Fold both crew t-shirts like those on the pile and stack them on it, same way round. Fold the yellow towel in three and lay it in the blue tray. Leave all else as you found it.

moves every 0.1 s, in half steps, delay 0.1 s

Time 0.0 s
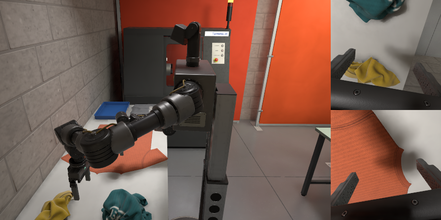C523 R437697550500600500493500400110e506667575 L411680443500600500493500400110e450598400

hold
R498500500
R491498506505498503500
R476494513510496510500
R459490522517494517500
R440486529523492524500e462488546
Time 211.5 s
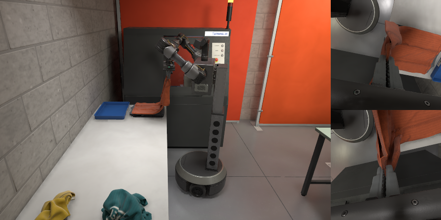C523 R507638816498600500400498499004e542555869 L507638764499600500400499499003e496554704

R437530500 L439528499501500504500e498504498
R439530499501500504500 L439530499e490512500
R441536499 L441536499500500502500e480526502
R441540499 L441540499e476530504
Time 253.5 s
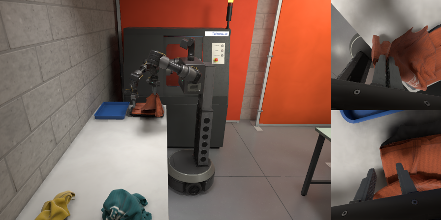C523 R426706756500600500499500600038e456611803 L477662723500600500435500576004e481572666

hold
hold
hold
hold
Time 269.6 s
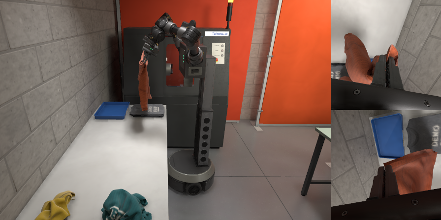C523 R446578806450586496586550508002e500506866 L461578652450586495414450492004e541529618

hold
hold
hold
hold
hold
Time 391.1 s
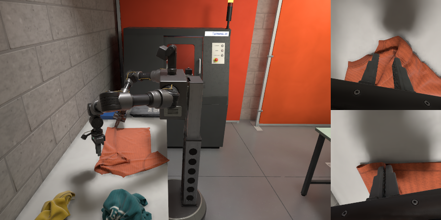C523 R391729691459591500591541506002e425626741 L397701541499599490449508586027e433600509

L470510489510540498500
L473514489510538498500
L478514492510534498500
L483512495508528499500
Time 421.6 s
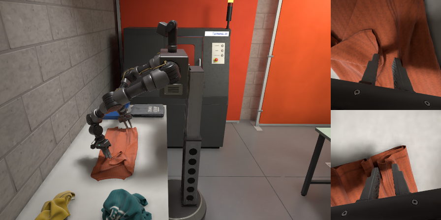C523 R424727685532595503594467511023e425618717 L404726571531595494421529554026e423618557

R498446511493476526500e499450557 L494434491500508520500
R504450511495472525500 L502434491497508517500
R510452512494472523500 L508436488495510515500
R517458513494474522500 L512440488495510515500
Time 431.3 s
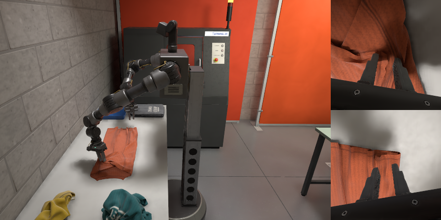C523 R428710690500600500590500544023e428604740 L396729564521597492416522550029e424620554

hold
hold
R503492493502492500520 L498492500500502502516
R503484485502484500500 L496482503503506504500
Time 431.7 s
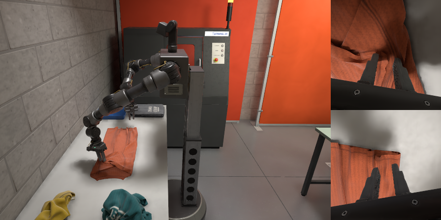C523 R428710690500600500590500544023e428604740 L396729564521597493416522550029e424620554

R505472475500474500500 L491466506505512507500
R506466466500468500500 L492458510505516507500
R505460460500462500500 L492448514506516509500
R504458457500460500500e471468457 L497444517506516509500
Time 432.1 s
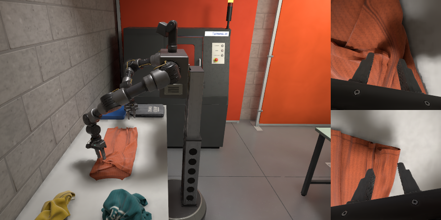C523 R429705686500600500583500556043e425601737 L395724565517598494419518556045e423615547

R502454457500458500500 L500436520506516509500
R504454455500458500500 L502430524505516507500
R502454457500458500500 L505426528503516507500
R500454457500458500500 L506424531503514507500
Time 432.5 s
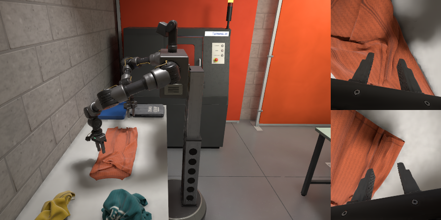C523 R429697678500600500565500576043e420595729 L394712569511599496424511565045e422606538

R502454457500456500500 L509424535503514507500
R502456457500456500500 L509426535505514507500
R502458457500458500500 L509430535505516507500e493448487
R500462457502458500500 L509434535503514507500e491452498
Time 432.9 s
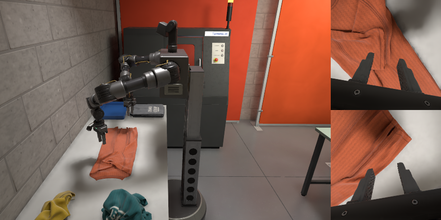C523 R430688669500600500540500591043e416589720 L396698575505600498431505572045e421597534

R500466459500458500500 L507442537503514506500
R500468459500458500500 L507450537503512504500
R501472461500458500500 L505456536502512502500
R500472459500458500500e491468453 L505458538500510502500
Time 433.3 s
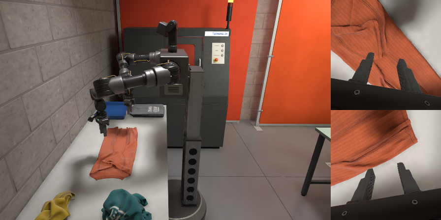C523 R430682662500600500514500599043e414583712 L397686582500600500437500578045e419589533

R501474461500458500500 L505460538500510500500
R501476461500458500500 L507462537500510500500
R503478463500458498500 L505464538500510500500
R501480463500458498500 L505470538500510500500
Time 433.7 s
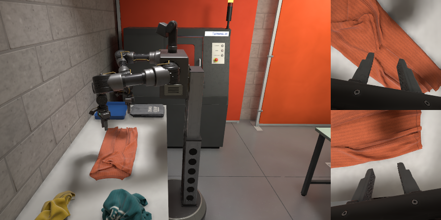C523 R430676654499600500486499599043e413578704 L398679589500600500443500582045e418585537

R502482465500460500500 L505474538500510500500e490468534
R500484467500462500500 L503478536500508500500e489464537
R501488473500470500500 L504484530500506500500e492468532
R501494482500478500500 L502490522500506500500
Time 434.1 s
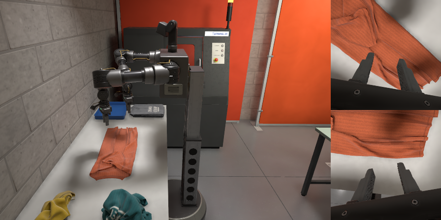C523 R430673647500600500460500591043e412574697 L399673596499600500448500586045e416579544

R500496490500488500500
hold
R500500498 L500500500
hold
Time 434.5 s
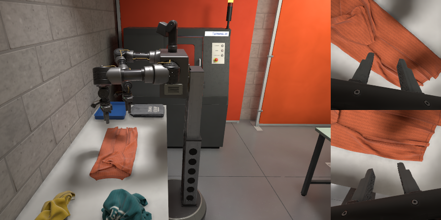C523 R430672645500600501450500587043e412574694 L399672599499600500451500587045e415577546

hold
B501500497
B502500486
B504500471
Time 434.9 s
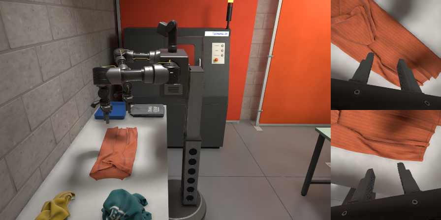C523 R430672645500600501451500587043e412574694 L399672600499600500451500587045e415577547

R499500504 L499500504 B505500455
B507500443
L500500508 B509499433
R501500504 B510499427
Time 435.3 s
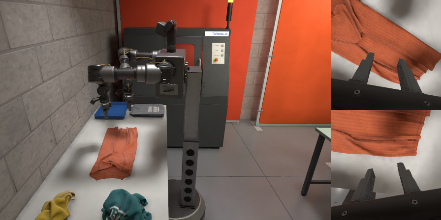C523 R430672658500600501463499593043e418573707 L394672617500600500463499593045e404577560

R502500502 B510499425
B509499426
B509499429
B508499437
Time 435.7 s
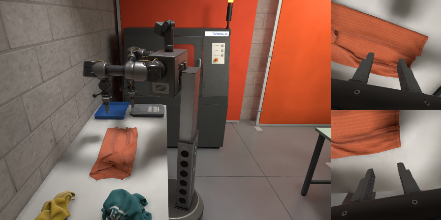C523 R435672678500600500484500599043e433574729 L390672647500600500484500599045e388577588

B507500448
B505500462
B503500476
R499498494 L499498494
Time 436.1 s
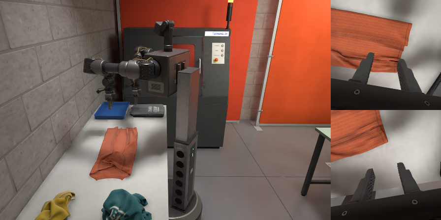C523 R440672691500600500498500600043e447574742 L391672666500600500498500600045e380577610

R499498494 L499498492
hold
hold
hold
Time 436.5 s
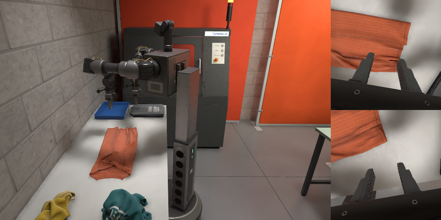C523 R440672691500600501499500600043e449574743 L391672666500600500499500600045e379577612

hold
hold
hold
hold
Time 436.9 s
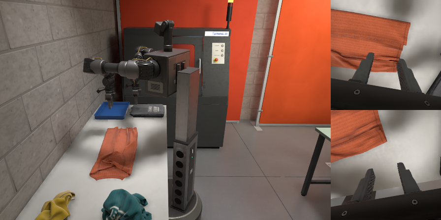C523 R440672691500600500499500600043e448573743 L391672666500600500499500600045e379577612

hold
R500508500e500508500 L500508500e500508500
R500522502e500522500 L500522502e500522500
R500538500e500538500 L500538500e500538500
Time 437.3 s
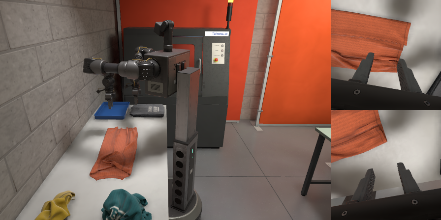C523 R440673691500600500499500600043e448574743 L391673666500600500499500600045e379577612

R500550500e500550500 L500550500e500550500
R500560500e500560500 L500560500e500558500
R500562500e500562500 L500562500e500560500
R500560500e500558500 L500558500e500558500
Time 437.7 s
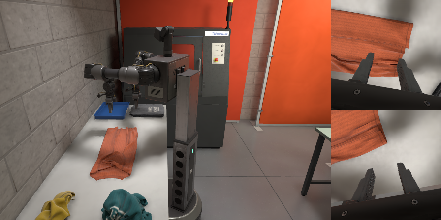C523 R440683691501600500499500600043e448583743 L391683666500600500499500600045e380586612

R500552500e500552500 L500552500e500552500
R500550500e500550500 L502552500e500552500
R500550500e500552500 L502552500e500552500
R500552500e500552500 L500552500e500552500
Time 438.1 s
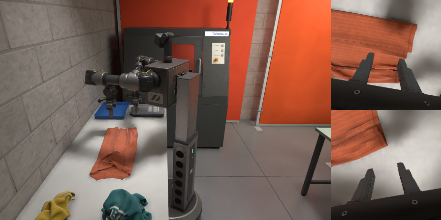C523 R440693691500600500499500600043e448594743 L391693666500600500499500600045e380597612

R500554500e500552500 L500552500e500552500
R500552500e500552500 L500550500e500550500
R502550500e500550500 L502550500e500550500
R502542500e500544500 L500544500e500546498
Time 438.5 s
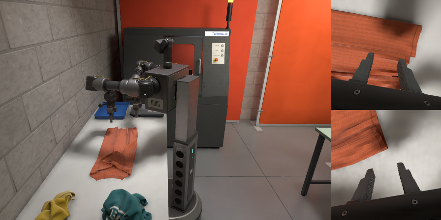C523 R440704691500600500499500600043e448603743 L391703666500600500499500600045e380607612

R502532500e500534502 L500534500e498536498
R500516500 L500516500e498522498
R500506500 Le500506500
hold
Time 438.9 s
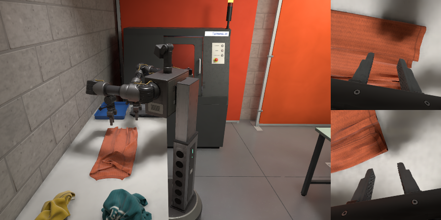C523 R440709691500600500499500600043e448610743 L391709666500600500499500600045e380614612

hold
hold
hold
R496502499 L494502511
R489504498498498500500 L488504525498500500500
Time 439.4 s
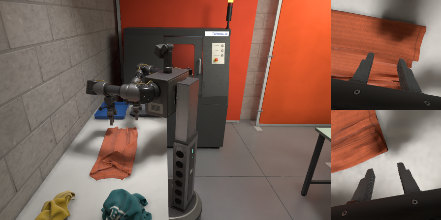C523 R440709691500600500499500600043e448610743 L391709666500600500499500600045e380614612

R484508499496498501500 L483508540496498501500
R480512500494496499500 L480512546496498499500
R478518500494496499500 L477518553496498499500
R475520499494496499500 L475522553494498499500
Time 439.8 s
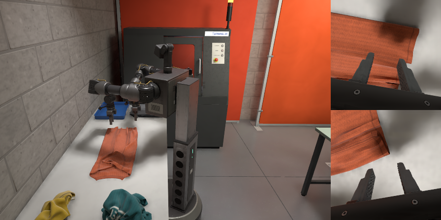C523 R437710691501600498497502600043e449612744 L388710672500600498498502600045e382615619

R477524496492496501500 L477526551494496501500
R479528498492496501500 L480526546494496501500
R483532497492496501500 L483530540
R486532499494496499500 L486532533496498501500
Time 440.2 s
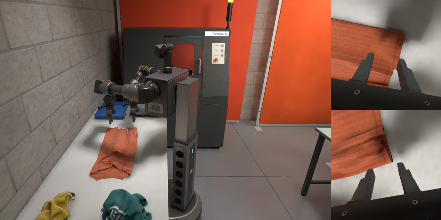C523 R433715690501600494495507600043e450616745 L384715682501600494496506600045e388619631

R489532498494496499500 L490534522494498501500
R491534498494496501500 L491534516494498501500
R498538498494496501500 L496538509496498501500
R500540498 L497540505498498500500
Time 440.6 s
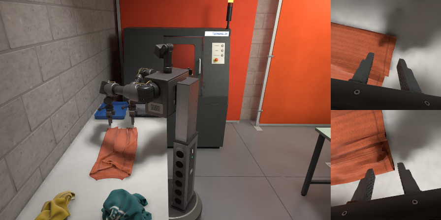C523 R431721690501599489492511599043e450621746 L382721687501600491494509599045e395624641

R500542498 L500544500
R500542498 L500544500
R500538498 L500538498
R500530500 L500528500
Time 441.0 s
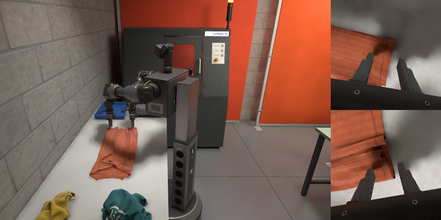C523 R430729690501599488491512599043e451628746 L382729687501599490494510599045e399631644

R500518500 L500518500
hold
hold
hold
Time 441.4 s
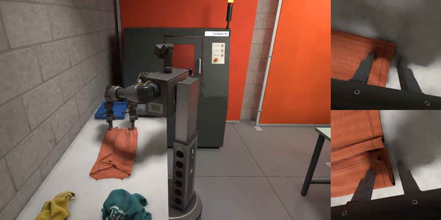C523 R430733690501599488491512599043e451631745 L381733687501599490494510599045e401634645

hold
L500502500
R500502500 L502504500
L502506500
L502506500
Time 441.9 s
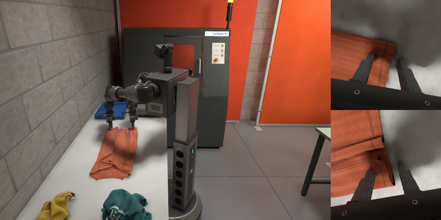C523 R430733690501599488491512599043e451631745 L381733687501599490494510599045e401634645

R500502500
hold
hold
hold
R500500500498500500490 L502506498498500500490
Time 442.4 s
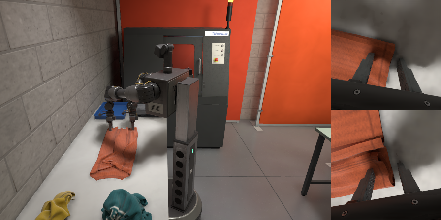C523 R430733690501599488491512599043e451631745 L381734687501600490493510599045e401634645

R500500498 L501506496496500499500
R501500496496500499500 L503506493494500499500
R501500494496500499500 L502504491494500499500
R499500494496500499500 L502506489
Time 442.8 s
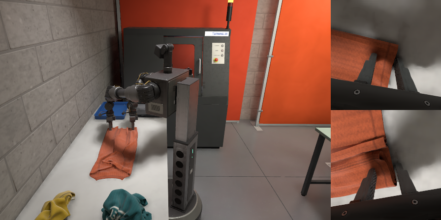C523 R431733689501599486491514599033e452632745 L382734687501599489493511599035e402635646

R499500496 L502506489496500499500
R500500498498500500500
L502506491
hold
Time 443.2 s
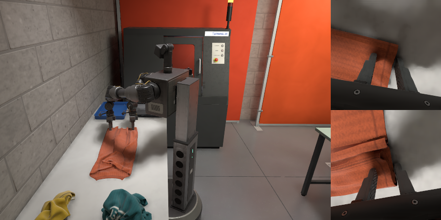C523 R431733689501599484491516598033e452632746 L382733687501599488493512599035e402635646

hold
hold
R499502496500500500490 L502506489494502499490
R501502494498500498500 L503504485492502500500
R500502492494500499500 L503504481490500500500
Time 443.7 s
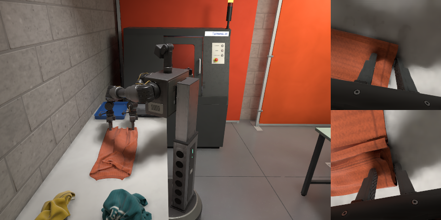C523 R431733689501599484491516598034e452632746 L382734687501599487494513599027e403635647

R500502490492500500500 L503504483492500500500
R499500492 L501504486
R499500494
hold
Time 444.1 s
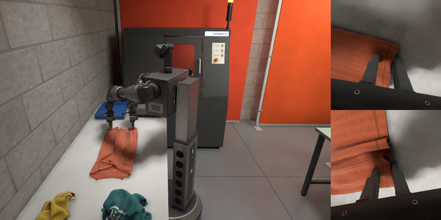C523 R431733687502598481491519598024e453633747 L382733685501599483494517598026e404635648

L500504492496500501500
hold
hold
R500502500500500498494 L501506494498500498492
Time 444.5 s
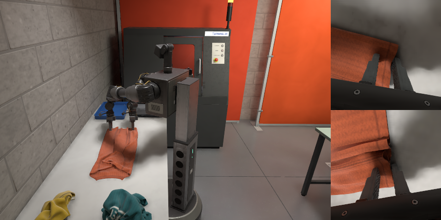C523 R431733687502598481491520598023e453633747 L382733685501598483494517598026e404635648

R500502500496500499500 L500506492496500499500
R500502498494500499500 L500504492494500499500
R499502496492500500500 L501504494492500500500
R499502496492500500500 L501504494492500500500
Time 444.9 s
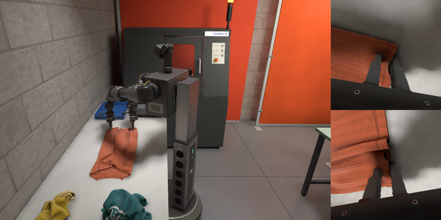C523 R431733687502598478491522597018e454633748 L382733684501598481494519598018e406636649

hold
hold
hold
hold
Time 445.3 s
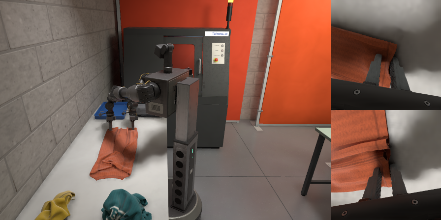C523 R431733687502597475491525596018e455634750 L382733684501598479494521597018e409637652

R499504496498500500491 L501506494498500500491
R501504496498500500491 L501504494498500500491
R501504496498500498491 L501504494498500498493
R500502498500502498495 L499504496498500498495
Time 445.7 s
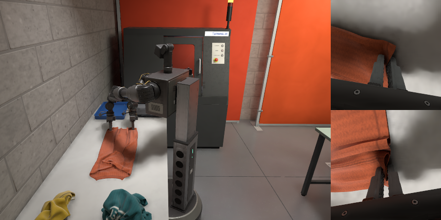C523 R431733687502597475491525596008e455634750 L382733683501598478494522597007e409637652

hold
hold
hold
hold
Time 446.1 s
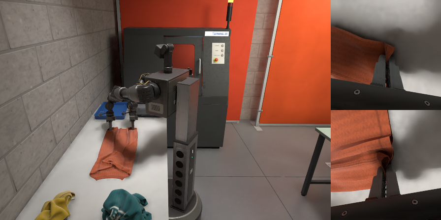C523 R431733686503597474492526596004e455634750 L382733683502597477494523597004e410638653

R500504502500500500490 L500506502502500500490
hold
hold
hold
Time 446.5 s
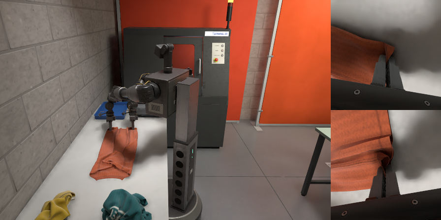C523 R431733686503597474492526596003e455634750 L382733683502597477494523597004e410638652

R498504500502500500500
hold
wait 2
R501492506 L501496504
R501482508 L499484506500500500500
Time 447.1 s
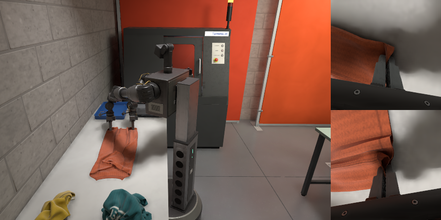C523 R431733686503597475492525596003e455634750 L382733683502597478494523597004e410638652

R502472510 L500476508498500500500
R501470508500500502500 L500470510
R502468510 L502468510
R504470509 L500468508
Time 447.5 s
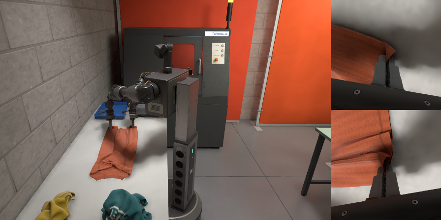C523 R431729688502597475492525596003e456631752 L382730685502597477494523597004e410635653

R502470510502502500500 L501470508
R501472508 L500472508498500498500
R501482506 L501482506e510488512
Le505492505
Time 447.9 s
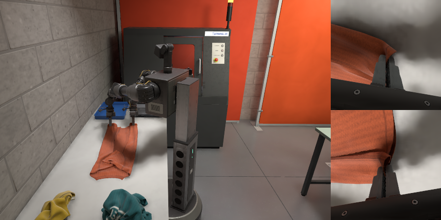C523 R431723690502597476492524597003e456627754 L382724686502597477494524597004e410631655

hold
hold
hold
hold
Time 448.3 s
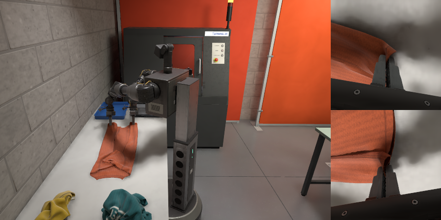C523 R432722690502597476492524597003e457626754 L382723687502597476494524597004e411630655

hold
R503492507502500502500 L500492508502502502500
R503486516506502501500 L497484517504502501500
R505476526508502500500 L495474529508502500500
